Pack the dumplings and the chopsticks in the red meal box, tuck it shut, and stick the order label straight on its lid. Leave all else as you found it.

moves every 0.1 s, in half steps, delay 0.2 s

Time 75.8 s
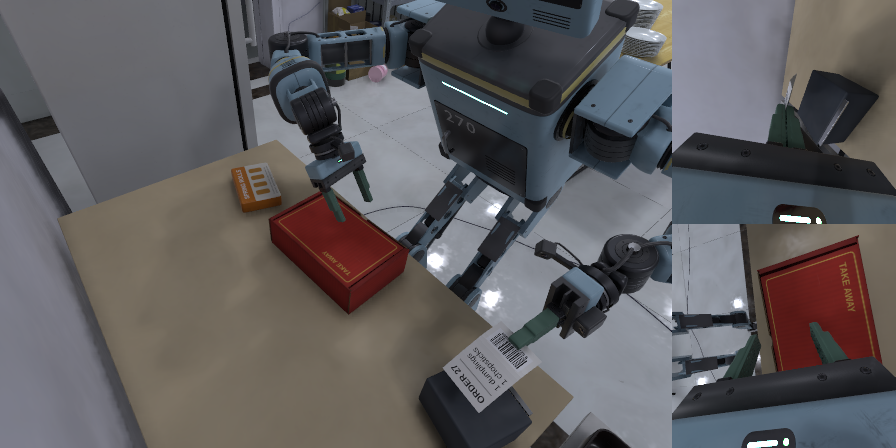C544 R517642406541586470428511432070e476600497 L565629325417531453529595511000e683597347

R513468452513486494500 L403492566498504481500
R493460443512488501500 L417490577502498481500
R468454438507496514500 L431482583503492483500
R434452440500506529500 L441474596507486486500e335516487
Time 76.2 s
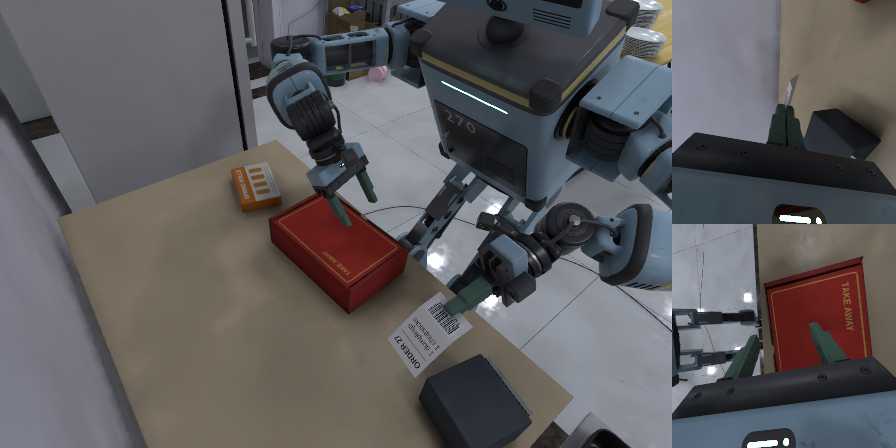C544 R520636397547586481435520427070e481596482 L543628339421542456543590508000e654608336

R408456446492514539500 L451472603509480487500e324500501
R404472457483516534500 L455470605508478485500e317490520
R418496468475512523500 L456472605508478485500e321480542
R437518479469506510500 L457474606507480488500e339448553
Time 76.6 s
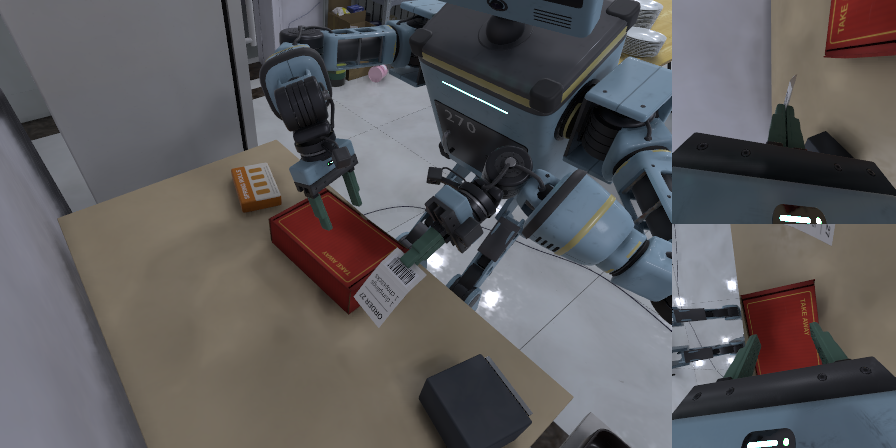C544 R505627385526594478428503430070e486586474 L531623360431553450551584519000e617610336

R459530488471500500500 L458484604506482493500e363418562
R479530497478498495500 L460504594500486504500e394422561
R492524502484498494500 L461526587494490516500e413438563
R500512500491498495500 L464548579489496529500e422452570
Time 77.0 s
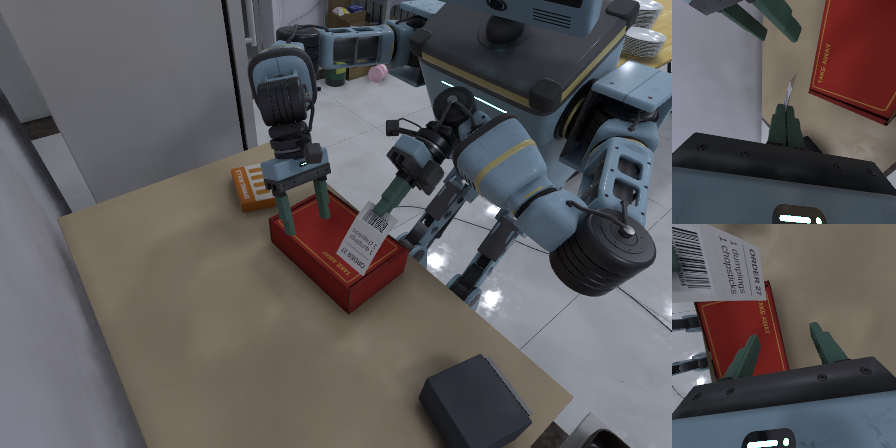C544 R493631380521589459426486434070e482593481 L521618382443560444553579530000e587596349

L465564572485500538500e426460577
L470566558486502535500e433478578
L476554547488504530500e446502569
L486538531491502522500e465520547
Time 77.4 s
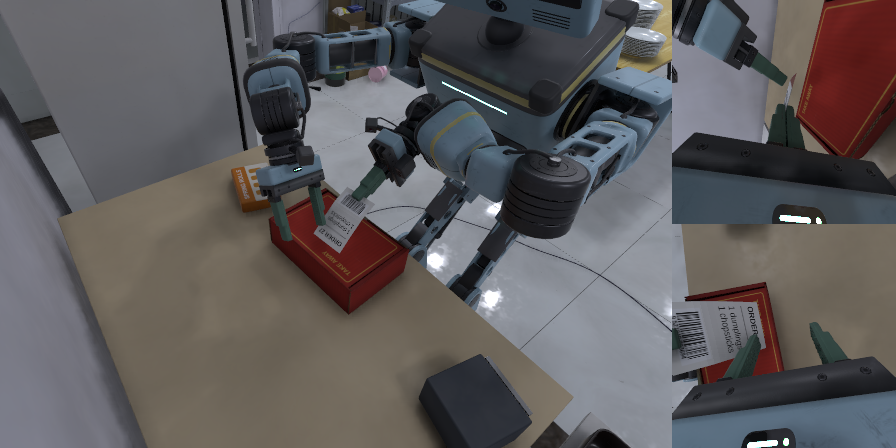C544 R492633380524586454427485434070e481595483 L513629399433540437533592523000e570587365

L493524519495502513500e480518527
L498514510
hold
L500498500500500500500
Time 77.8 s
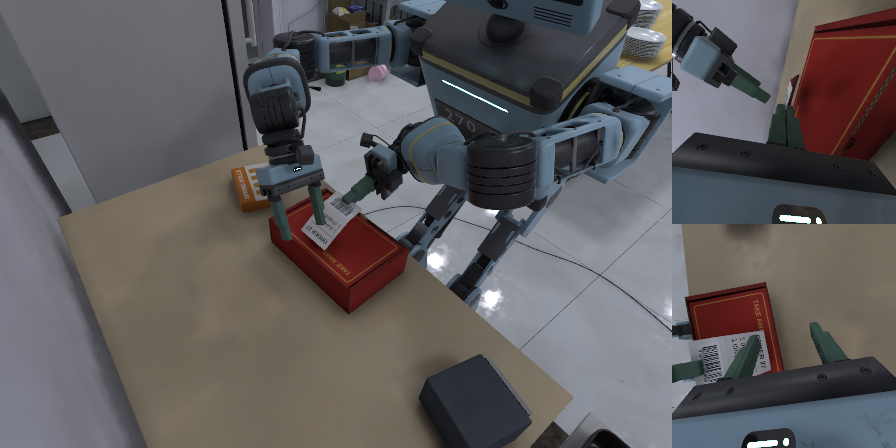C544 R492633380524586454427485434070e481595483 L510637405428526436520597517000e565591372

L500502500
hold
hold
R500502500 L502504499
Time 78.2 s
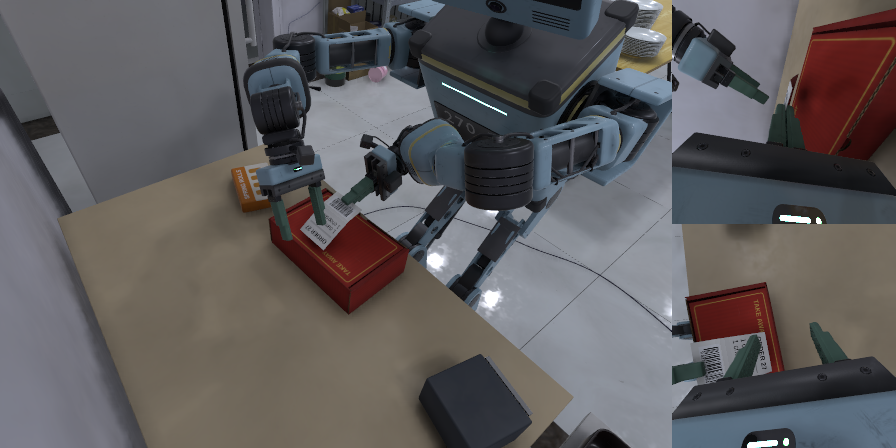C544 R492633380524586454427485434070e481595483 L510637405427526436519597517000e565591372

R501506502 L505510497500498500500
R504520505 L508520494
R508536507500498500500 L509528496500498500500
R511548510 L510534498500498500500
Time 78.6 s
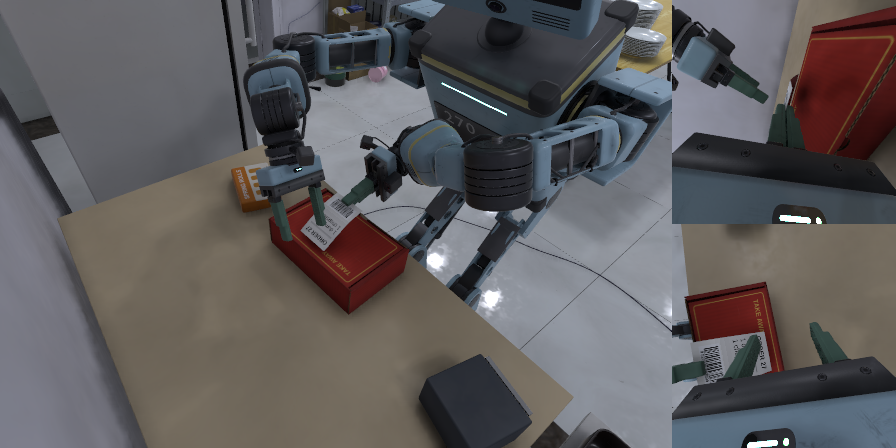C544 R493634381524586454427485434070e480596483 L511638405428526436519597517000e565592372

R513552509 L509532500
R511548508 L508526503e494510511
R507542506500498500500 L507522506e493504514
R504534505 L504516505e494502511
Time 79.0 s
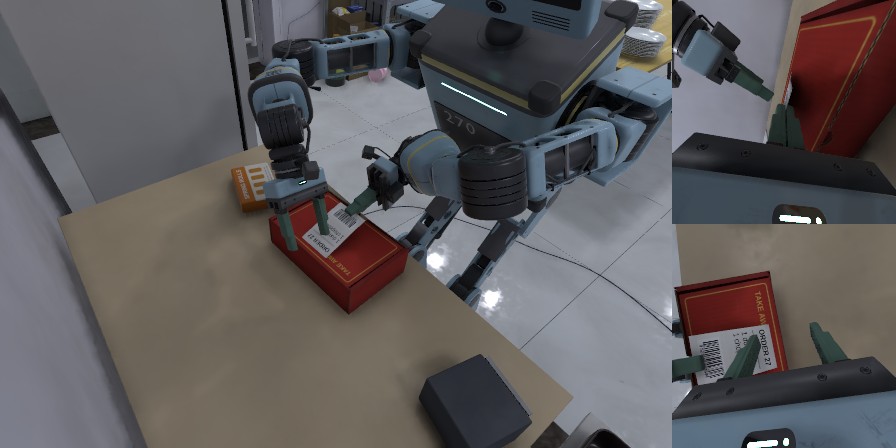C544 R495644383524586454427485433070e480601486 L513645404429526435519597517000e564596374

R501526502 L504510503e496502506
R500516500 Le499502503
R500518500
hold
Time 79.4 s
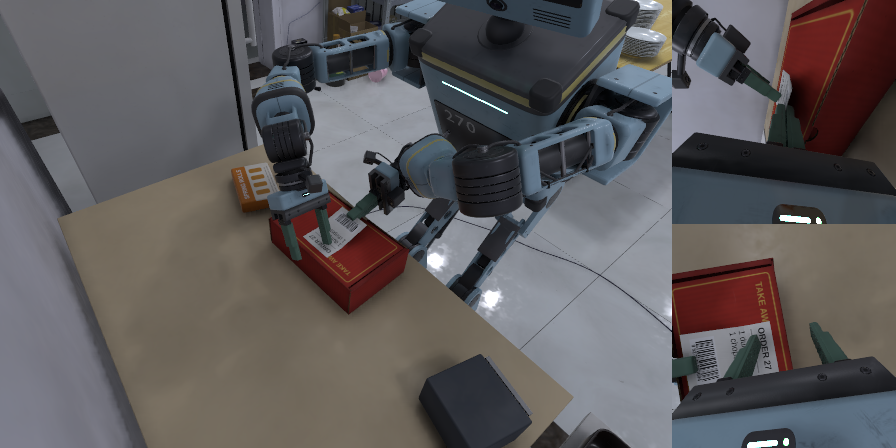C544 R496649383525585454428485432069e480604486 L513648405428526435519597517000e563597375

hold
hold
hold
hold
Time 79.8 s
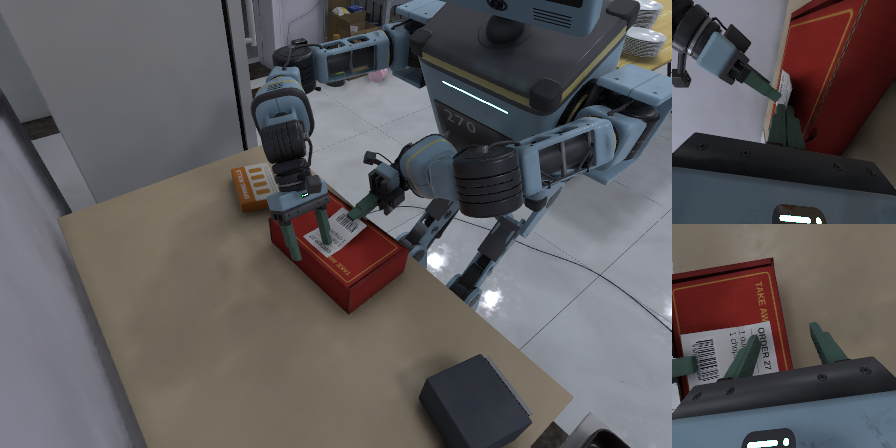C544 R496649383526585454428486432069e480604486 L513648405428526435519597518000e563597375

L500500500500498500512
hold
hold
L503500501499500498500
hold
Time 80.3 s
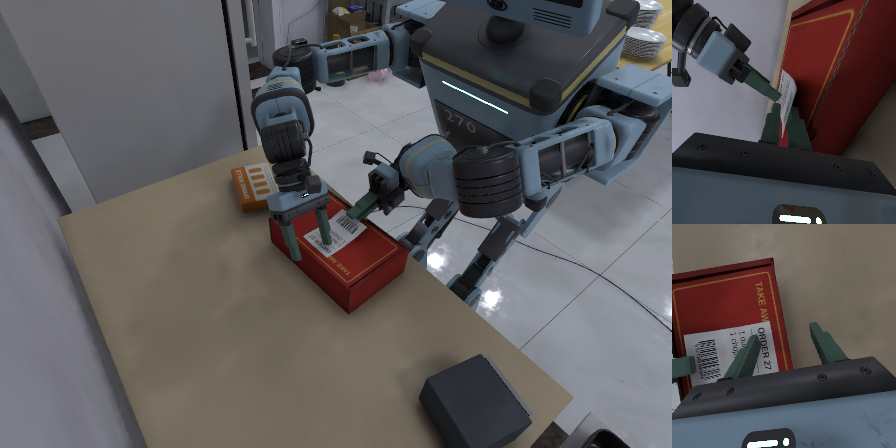C544 R496649383526585454428486432069e480604486 L513648405429526435518597518012e563597375

hold
L504500505e492480515
L512500512e483462534
L523498520502500499500e481452540
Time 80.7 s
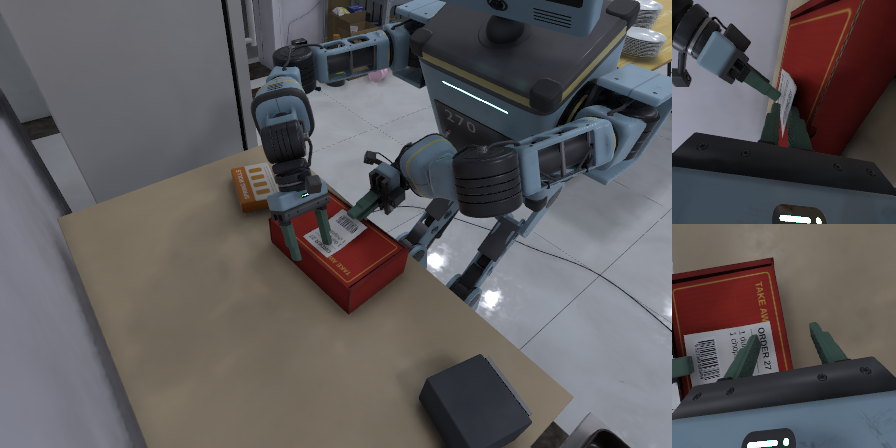C544 R496649383526585454428485432069e480604486 L514648405429526434519597517012e562596376

L533498524505500496500e484452541
R501512502 L550494521510500489500e495456518
R501502502 L565488511518500478500e510454489
R511494510e499496503 L567486502521498475500e520446477
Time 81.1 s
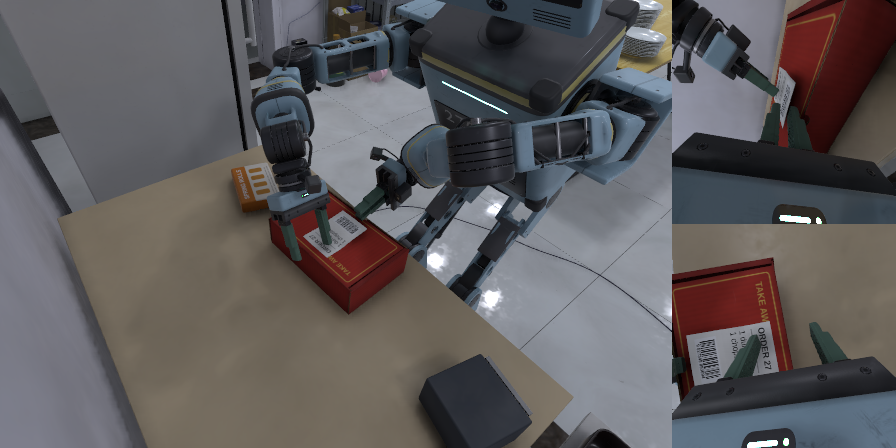C544 R496649383526585454428485432069e480604486 L520648410429529436521596520012e559586384

R526486523e491488522 L555488494518498478500e523444478
R530488530 L534492493511500486500e518458487
R528502527 L514496496506500495500
R518512516 L501498497
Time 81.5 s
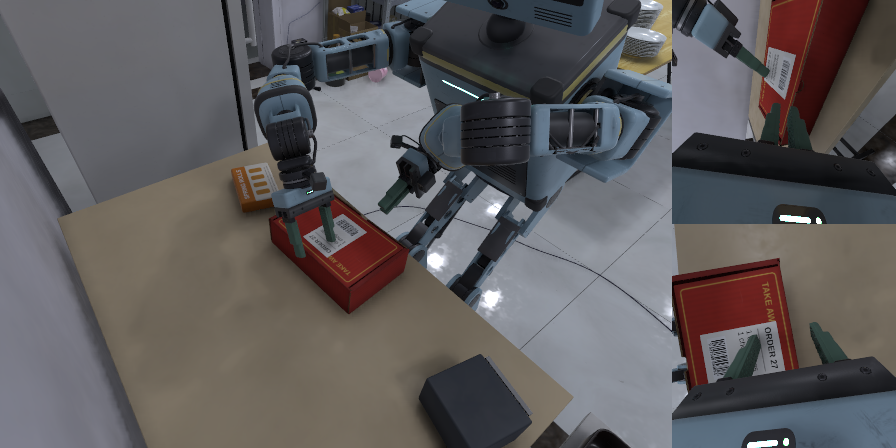C544 R499648387525586455428485432070e478602490 L533645410435548441536588532012e563575380

R509520509
R501514502
hold
R502508499
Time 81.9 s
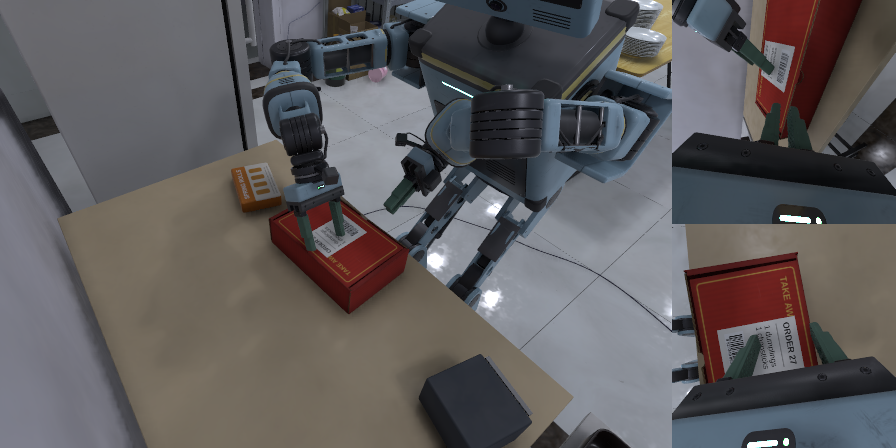C544 R502650390525585454428484433069e478603492 L534644410436550442537587534012e564575379

R503500501
R510492506
R522484518
R528488527
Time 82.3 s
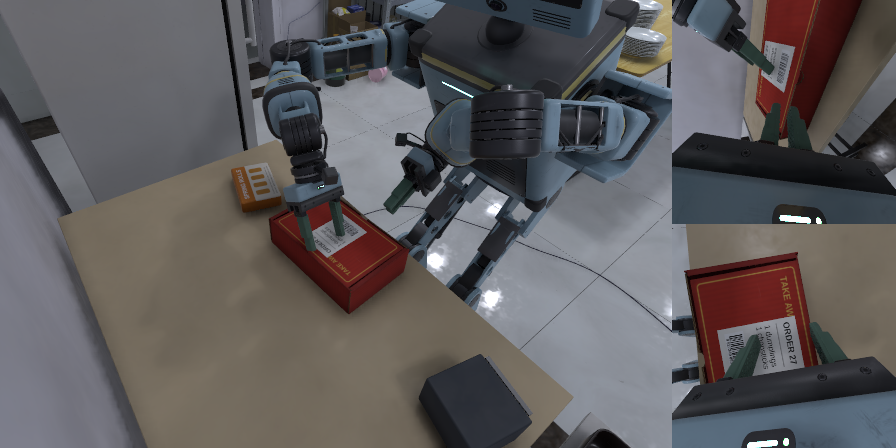C544 R503649390525586455428485432070e478602492 L534645410436550442537587534012e564575379

R528502527
R520514519
R509520509
R503518501
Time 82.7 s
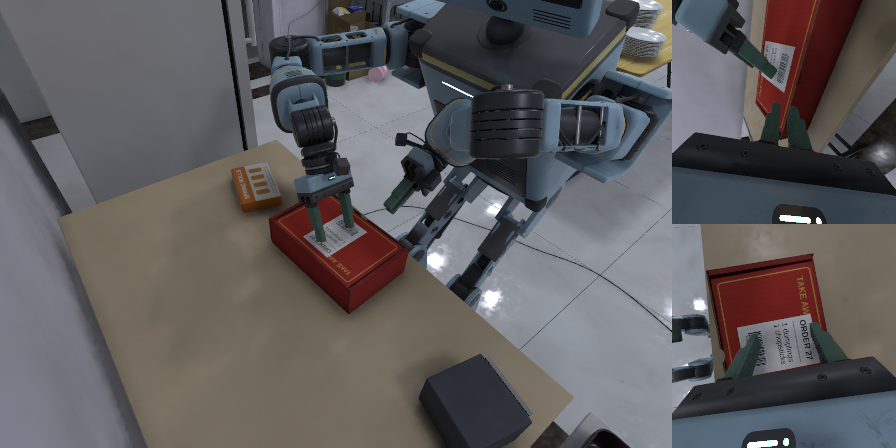C544 R509648395524586454428485432070e477602496 L534644410436550442537587534012e564575379

hold
R502508499
R502502499
R502494499 L500500500
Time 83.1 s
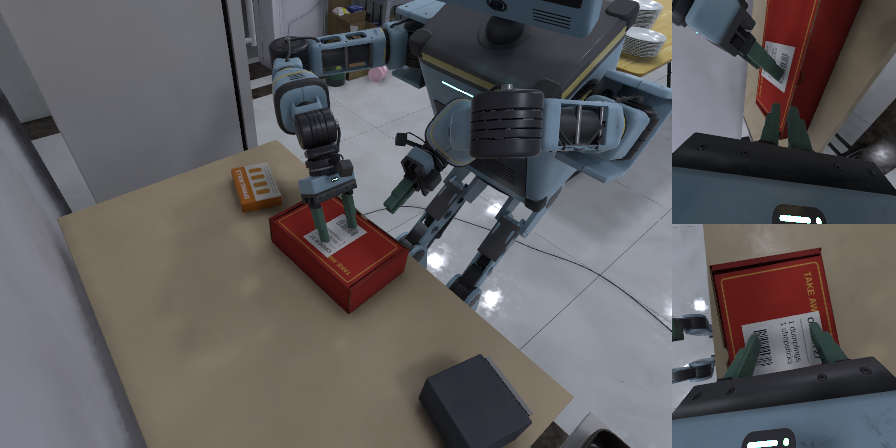C544 R509650396525585454428485432069e477603497 L534644410436550442536587534012e564575379

R502484499
R500480500
hold
hold
